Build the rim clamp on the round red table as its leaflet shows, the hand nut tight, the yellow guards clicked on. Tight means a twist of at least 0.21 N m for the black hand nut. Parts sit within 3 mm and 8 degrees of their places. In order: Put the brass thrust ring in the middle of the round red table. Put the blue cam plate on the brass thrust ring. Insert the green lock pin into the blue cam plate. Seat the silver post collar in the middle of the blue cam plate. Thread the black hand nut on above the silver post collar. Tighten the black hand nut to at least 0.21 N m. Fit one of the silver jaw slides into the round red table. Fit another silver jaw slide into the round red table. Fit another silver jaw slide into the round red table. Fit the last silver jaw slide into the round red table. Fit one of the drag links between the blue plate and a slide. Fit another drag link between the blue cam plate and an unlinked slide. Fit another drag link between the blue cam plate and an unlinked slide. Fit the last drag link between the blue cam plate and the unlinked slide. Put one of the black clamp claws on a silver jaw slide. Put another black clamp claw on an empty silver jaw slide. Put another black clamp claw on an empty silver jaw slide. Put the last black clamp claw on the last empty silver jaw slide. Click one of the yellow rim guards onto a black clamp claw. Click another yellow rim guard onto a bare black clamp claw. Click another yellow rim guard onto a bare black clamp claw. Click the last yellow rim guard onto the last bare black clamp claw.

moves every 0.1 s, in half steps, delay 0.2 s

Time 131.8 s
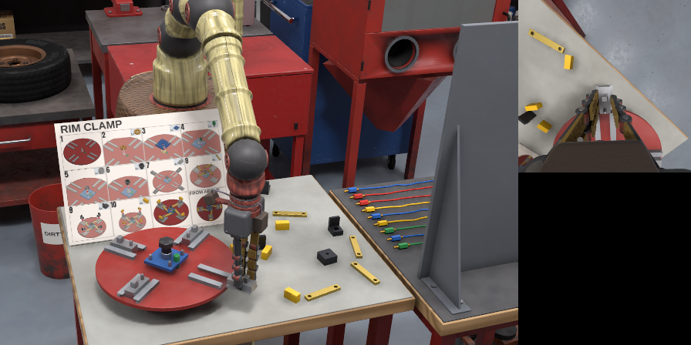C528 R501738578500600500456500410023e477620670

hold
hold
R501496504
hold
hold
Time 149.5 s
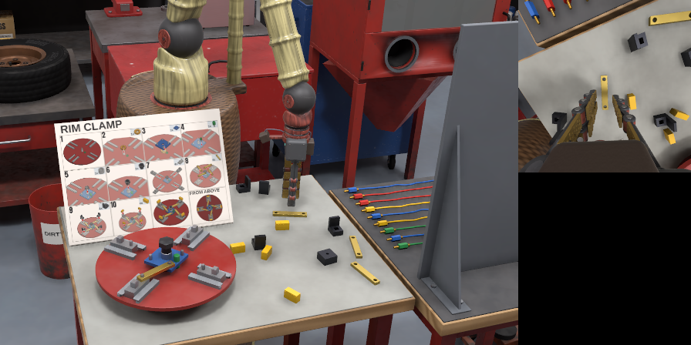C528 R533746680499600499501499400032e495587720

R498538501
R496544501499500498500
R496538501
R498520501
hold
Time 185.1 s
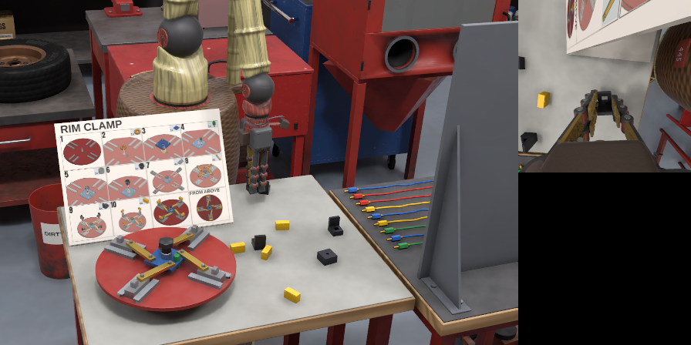C528 R509746693500600501452500588027e483581726

R484466379497470499500
R464466382498470501500
R443466389498470501500
R427466398497472499500
R411468410497472499500
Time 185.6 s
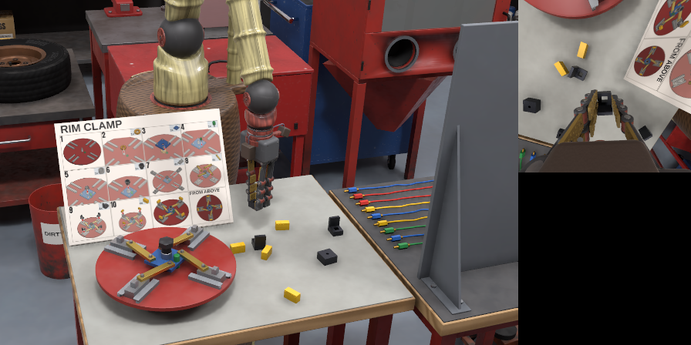C528 R508738659500600501430500571027e479583713

R402470421497472502500
R398476434497476502500
R400484444499480503500
R421498461499484503500
R449508478498490501500
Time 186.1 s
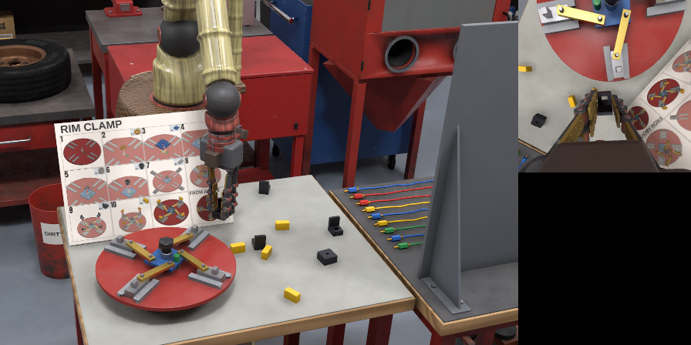C528 R485730634501600500414501551027e467584704

R477508494
R494500502
hold
hold
hold
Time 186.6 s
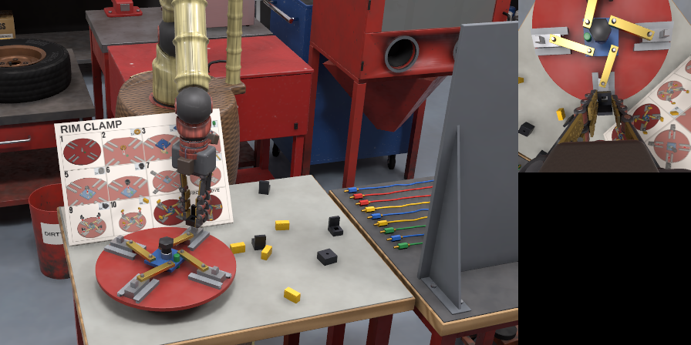C528 R472732628500600500410501544027e461586701

hold
hold
R502496503
hold
hold
hold
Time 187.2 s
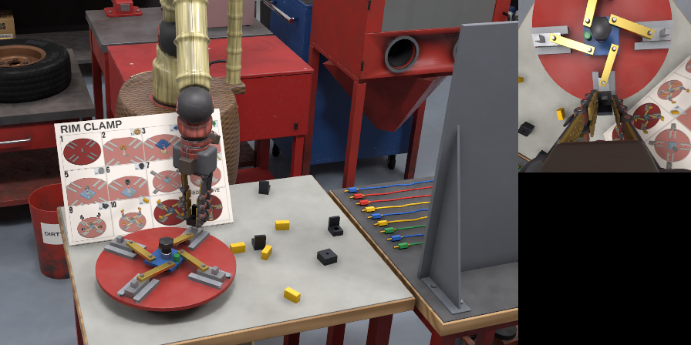C528 R473732629500600500410500544027e462586701

R499508503501500502500
R501518502
R501524502
R498520501
R499510503
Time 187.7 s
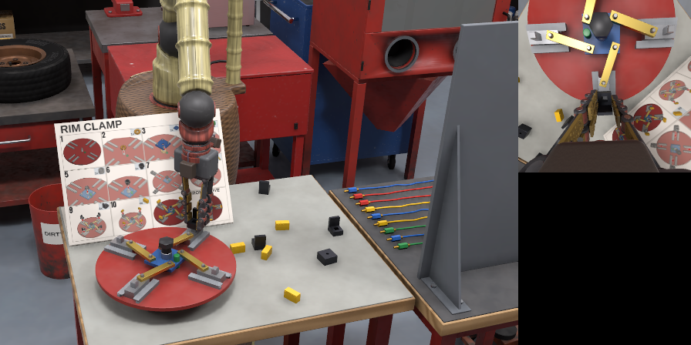C528 R473735628499600500410499544027e462587699

hold
R499498503
hold
R499498503500500500510
hold
hold
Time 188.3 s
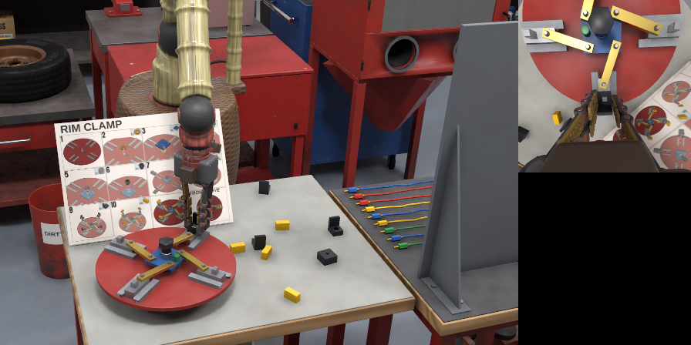C528 R473737629499600500410499544027e462589697

hold
hold
hold
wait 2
R498472501
R501446502500498500500
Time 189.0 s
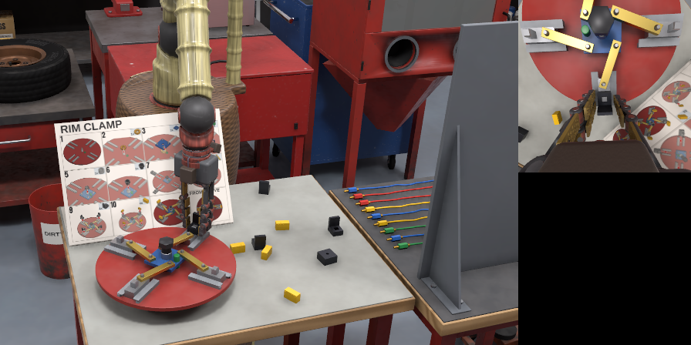C528 R473737629499600500410499544037e462589697

R508428504500492500500
R522432512500486500506
R556462518500474500500
R588498530501462502500
R608528539501452502500
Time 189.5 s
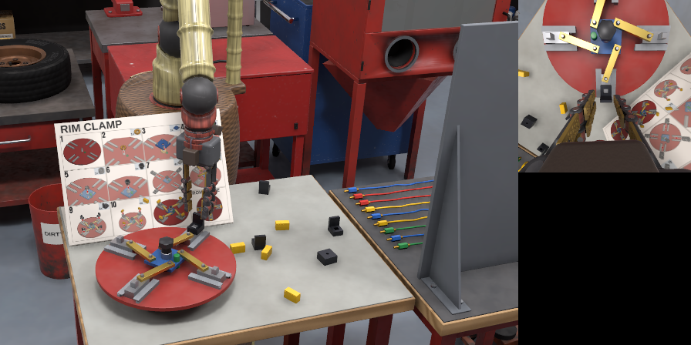C528 R475725629500600500408500539037e462582705

R613544540500446500500
R605556538501446497500
R590562534501452497500
R557558524501466497500
R529544512501478497500
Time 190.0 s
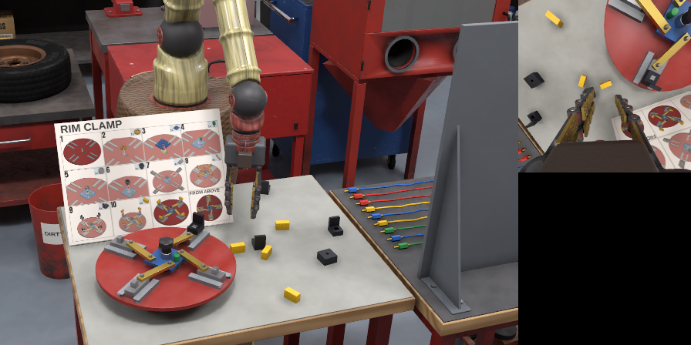C528 R503732638498600500400498495043e477586705

R508524504
hold
R497496502499500498500
hold
R498500501
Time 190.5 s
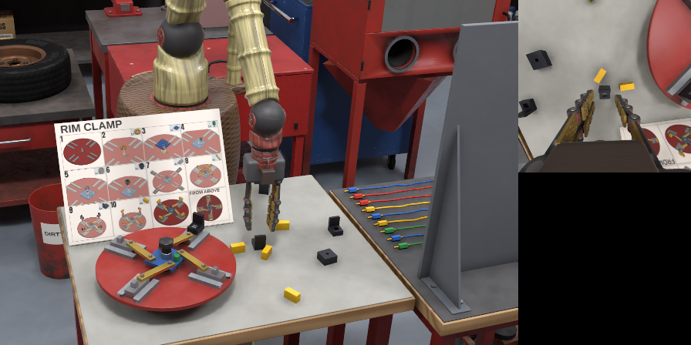C528 R512743641499600500403499477043e483592701

R497512499499500498500
R497528499499502498500
R497538499499502498500
R497542499
R498536501
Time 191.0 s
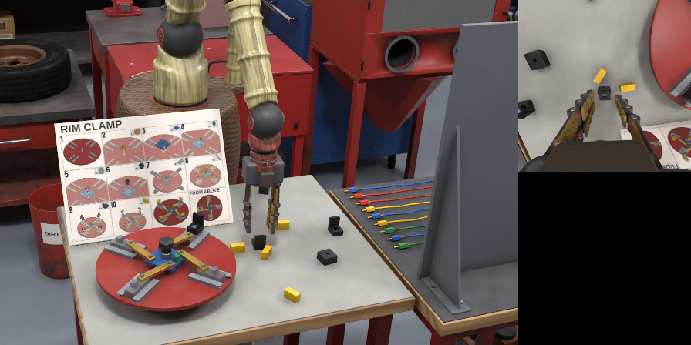C528 R512746641500600500403499478043e484594700

R497528502
R497512502
hold
hold
R498496501500500500474
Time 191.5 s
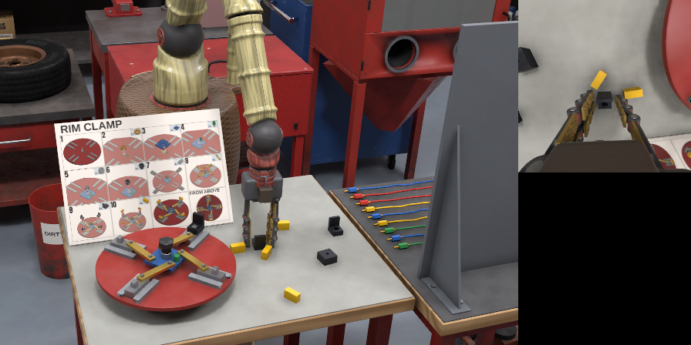C528 R511755641500600499402500478043e485600696

hold
hold
hold
hold
hold
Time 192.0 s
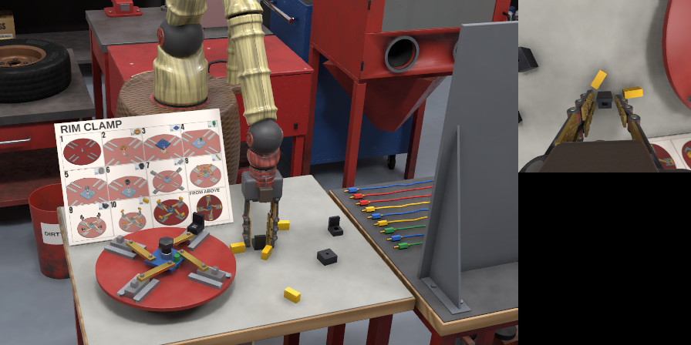C528 R512755641500600499402500478043e485599696

hold
hold
hold
hold
hold
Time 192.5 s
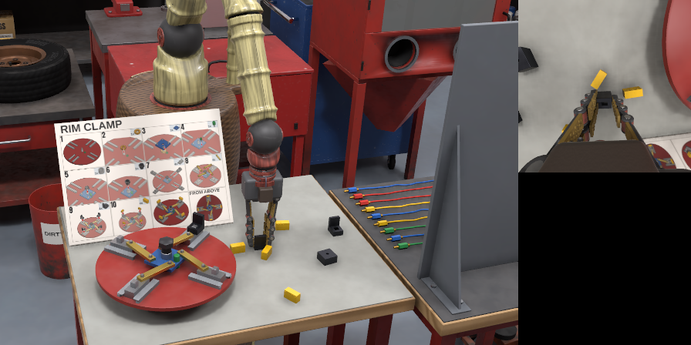C528 R512755641500600499402500478027e485599696

hold
hold
hold
R496496501
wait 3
R497474502
R496452498500498500500
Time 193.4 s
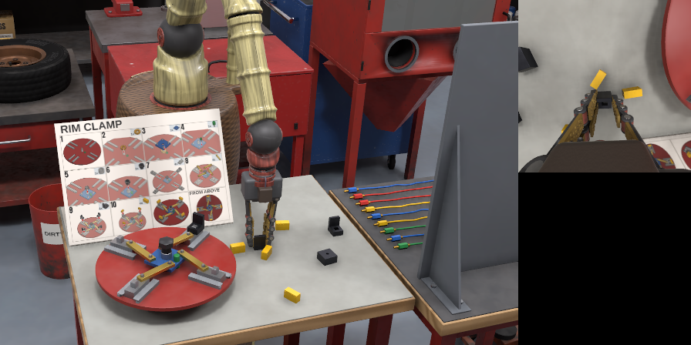C528 R511755641500600499402500478027e485599696

R487440477500488500500
R477442451500476500500
R465448420500464500500
R458456401500456500500
R453462394500450500500
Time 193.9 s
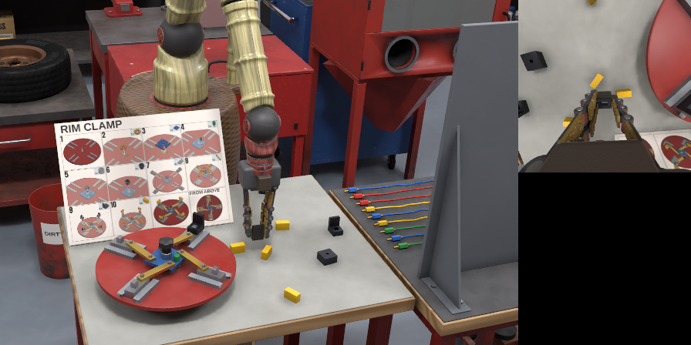C528 R509744636500600499405500469027e482594698

R453464394500448500500
R453464394498448501500
R453464394497448499500
R455468400497454499500
R459476410498460501500
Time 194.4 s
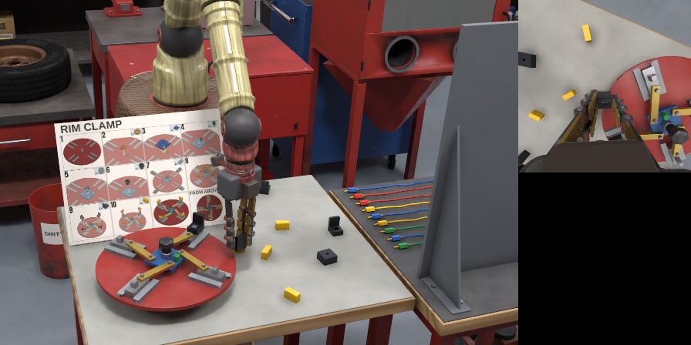C528 R497734607500600501429501429027e474599687

R470492434497472502500
R482506459496484501500
R493506486497492499500
R499496498
hold
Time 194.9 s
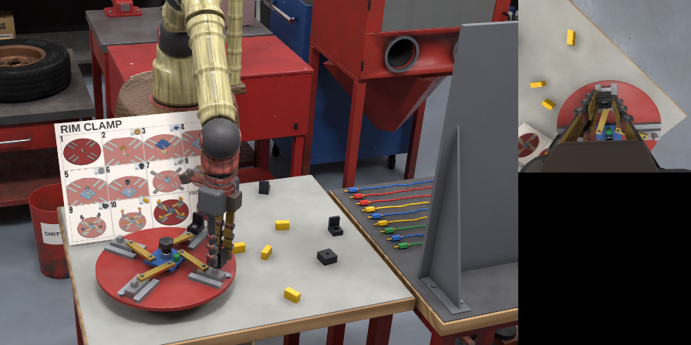C528 R487731586500600500455500411027e470609676

hold
hold
hold
R502496503
R502496503
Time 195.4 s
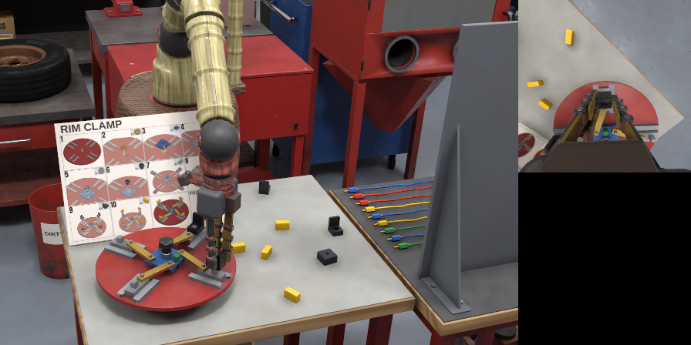C528 R487731585500600500456500410027e469609676

R502496503
hold
hold
hold
R499508503500502500500
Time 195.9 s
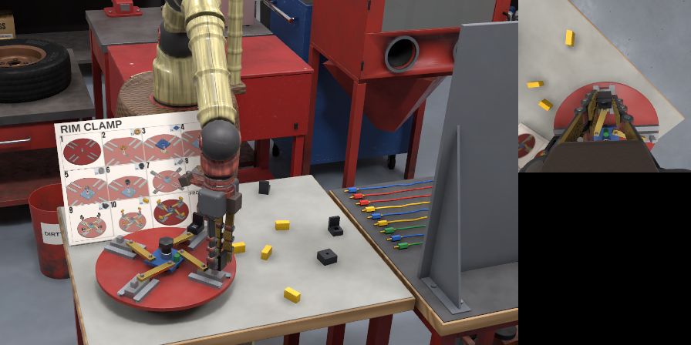C528 R488732585500600500456500410027e470609676

R501518504
R499522506498502501500
R499518503
R499510503
hold
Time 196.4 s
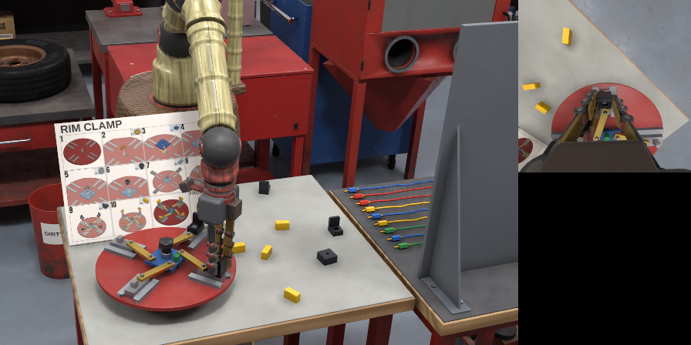C528 R487736585499600499455499411027e470611675

hold
R499500503500500500510
hold
hold
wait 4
R499496503
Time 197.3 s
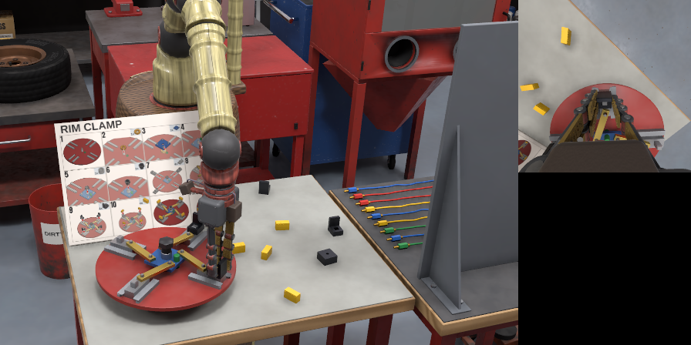C528 R488737585500600499455499411027e470612674

hold
hold
hold
hold
R499476503
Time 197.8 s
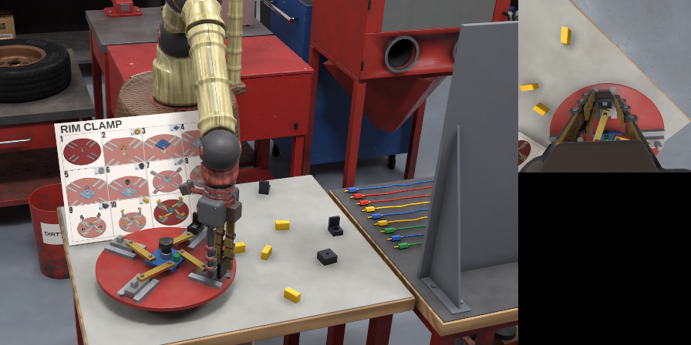C528 R487737585500600499455499411037e470612675

R499452503
R504430507500502500500
R513428516500504500506
R536446539500510500500
R558472562501516502500
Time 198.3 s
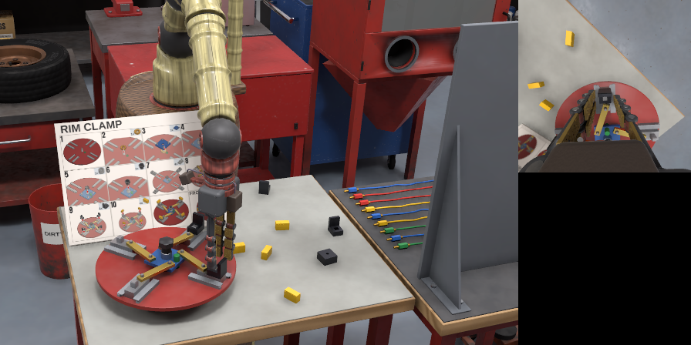C528 R488729586500600499454499411037e470607677

R576494577501520502500
R583506584502522499500
R583516589502522499500
R580518586502524499500
R580520586502526499500
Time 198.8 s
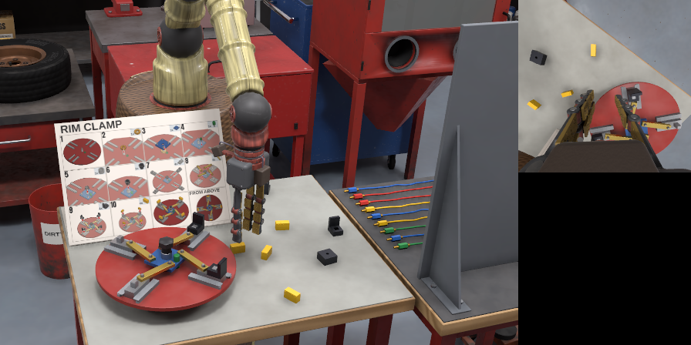C528 R504723602499600499441499419043e477597688

R580520586502526499500
R580520586502526499500
R580520586502526499500
R580522586502526499500
R580520586502524499500
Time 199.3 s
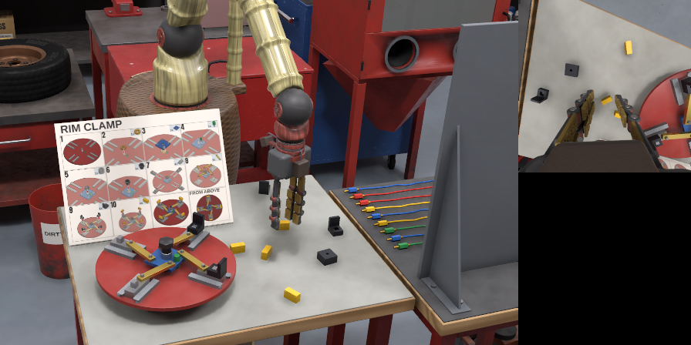C528 R527729625499600499424499436043e489594698

R580520584501524497500
R578520585501524497500
R573522581502520499500
R567524571502516499500
R547526548502512499500
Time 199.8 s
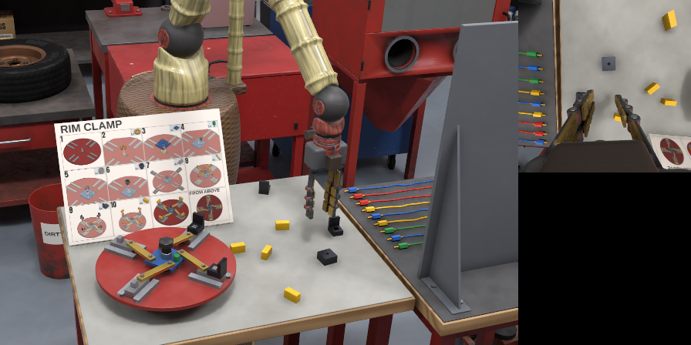C528 R550736649499600499410499456043e501594708

R524524529501508497500
R506514513501504497500
R498502504
hold
hold
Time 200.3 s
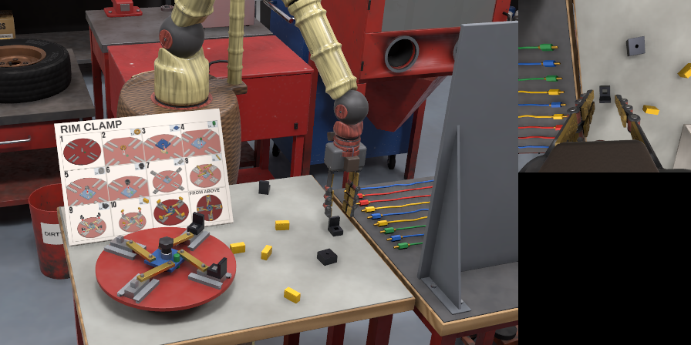C528 R562743660499600500406499465043e509598711

hold
hold
hold
R496496501
hold
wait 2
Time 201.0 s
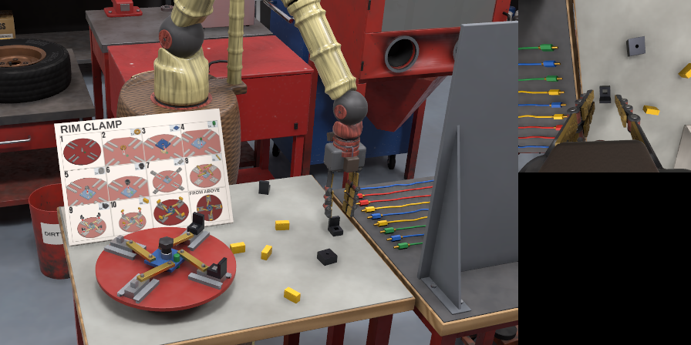C528 R562743660499600500406500465043e509598711

R497510499500502500500
R496528501500504500500
R496540501
R496542501
R497536502
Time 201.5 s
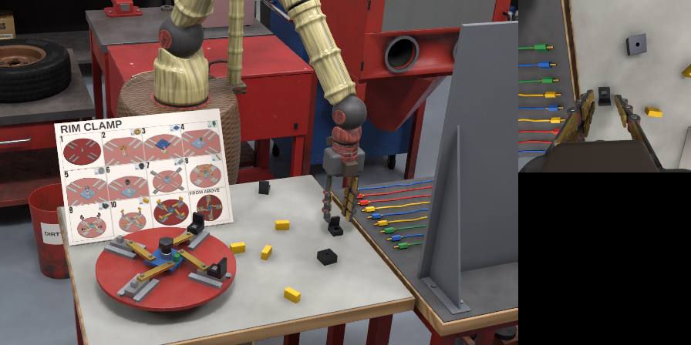C528 R562747660499600500406499467043e510600710

R497528502
R497512502
R498500501
R498496501
R497496502499502498474
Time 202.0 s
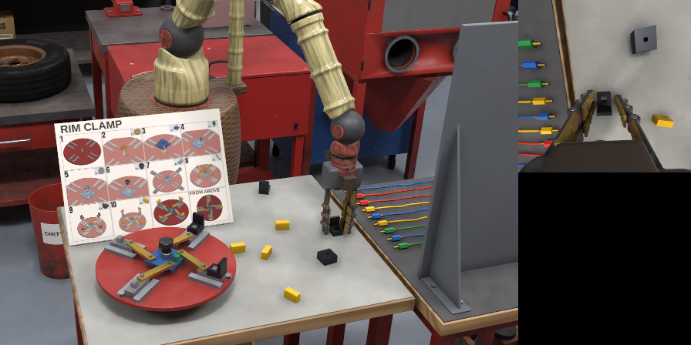C528 R562755660499600500406499467043e513606707

hold
R498496501500500500500
hold
hold
hold
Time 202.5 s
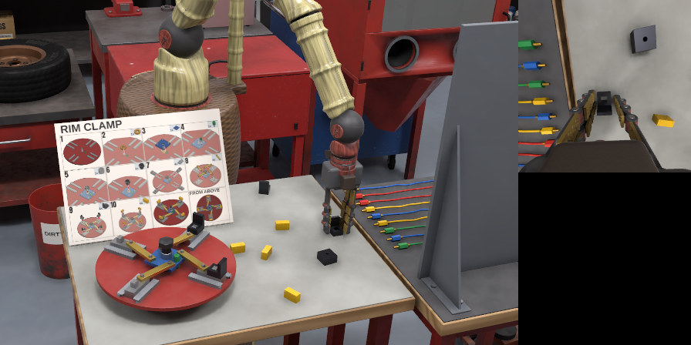C528 R562755660500600500406500467034e512605708

hold
hold
hold
hold
R484478501500498500500
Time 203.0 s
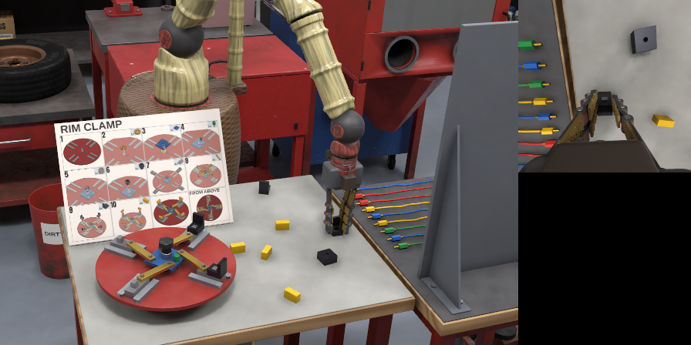C528 R562755660500600500406500467027e513605708

R466460499500494500500
R431454494499490498500
R396460492500486500500
R378468488501484502500
R375474485501482502500
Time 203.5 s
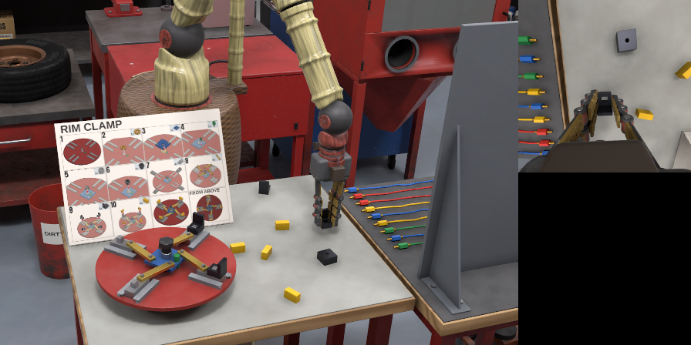C528 R551749659500600499408500462027e506599709

R373478484499480503500
R374478481499480503500
R373478479499480503500
R373478476499480503500
R374476474499478503500
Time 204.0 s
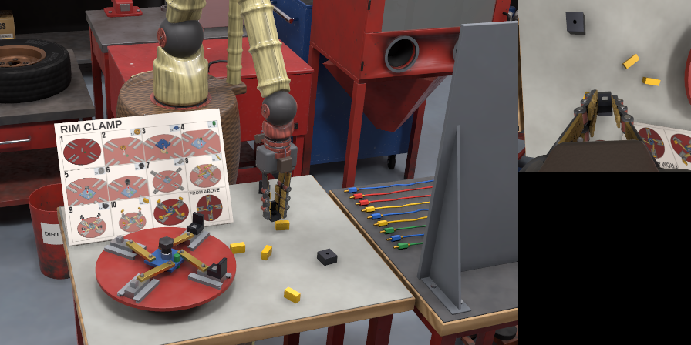C528 R517742655501600500416500446027e487589709

R373476472499478503500
R375476468499478503500
R374478466499478503500
R375478461499478503500
R377478460499478503500
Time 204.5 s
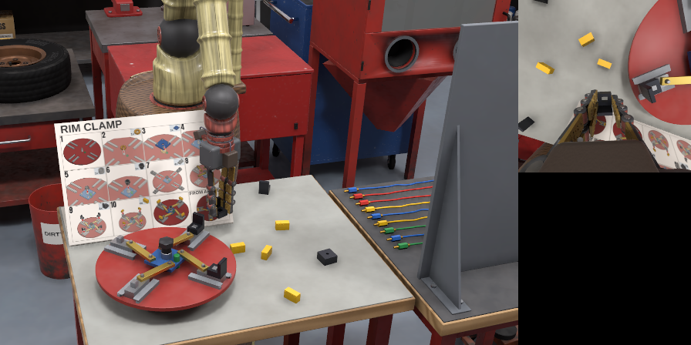C528 R483737648501600499429500430027e468583708

R379476456499480503500
R381476452499480503500
R388478438499480503500
R398480424499482503500
R412484415499484503500
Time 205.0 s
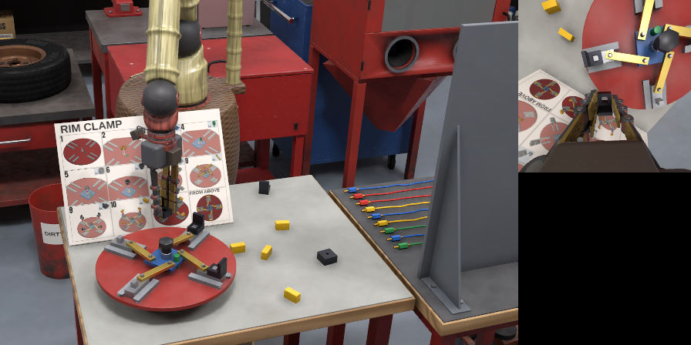C528 R450732636501600500444500417027e452583706

R428488414498484504500
R450500432498488504500
R471510457498494501500
R489508481
hold
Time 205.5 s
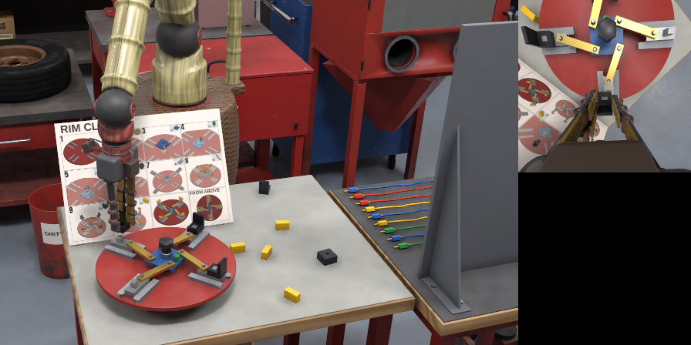C528 R430731615500600501455500411027e442590694

hold
R501494502498498501500
hold
R503502501
R504514502
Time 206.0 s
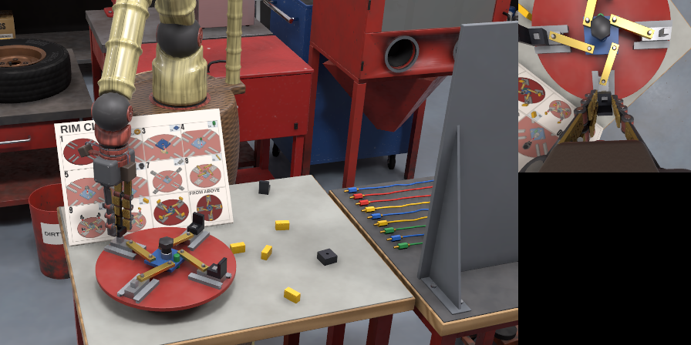C528 R429731614499600499457499410027e441592692

R505520504
R505522504
R502516503
R501506502
hold
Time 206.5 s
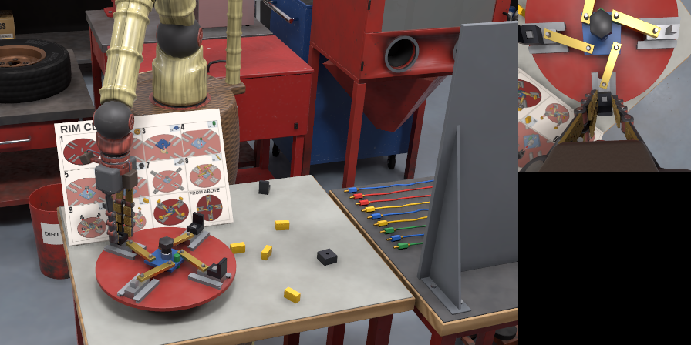C528 R430737614499600499457499410027e441594690

hold
R501498502500500500510
hold
hold
hold
hold
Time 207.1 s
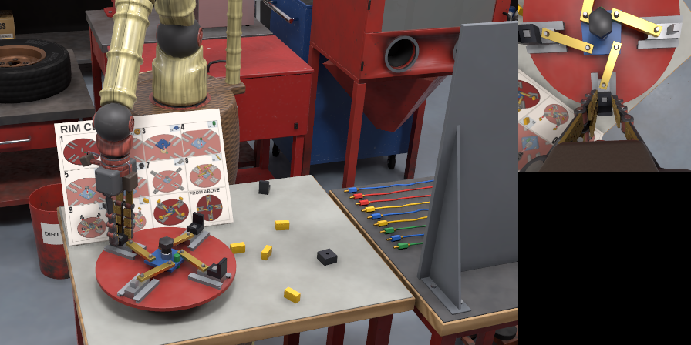C528 R430737614499600500456499410027e441595690

R501496504
hold
hold
hold
hold
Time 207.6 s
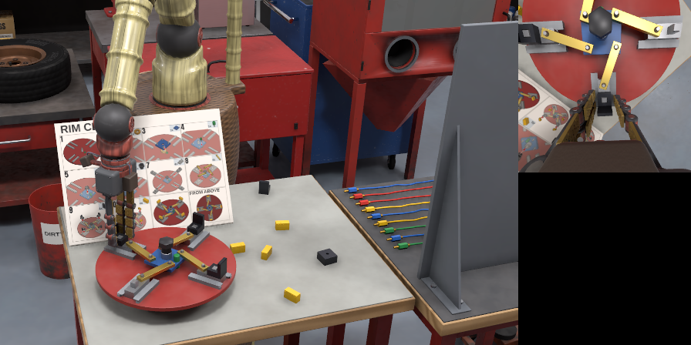C528 R430737614499600499457499410037e441595690

hold
R502496503
R503496505
hold
R502496503
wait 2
R501474502
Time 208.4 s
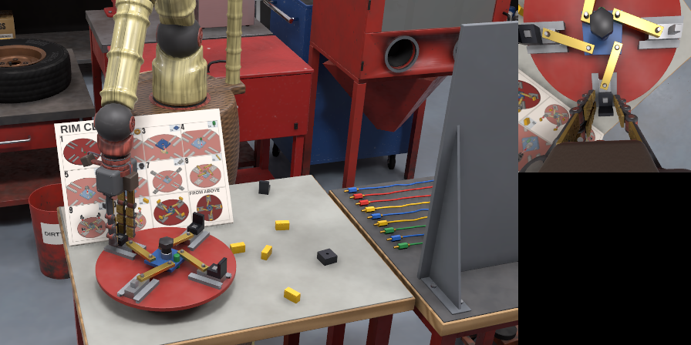C528 R430737614499600499457499410037e441595690

R502450503
R506428506498496501500
R518426512500490500506
R549438523500480500500
R581458538501472502500
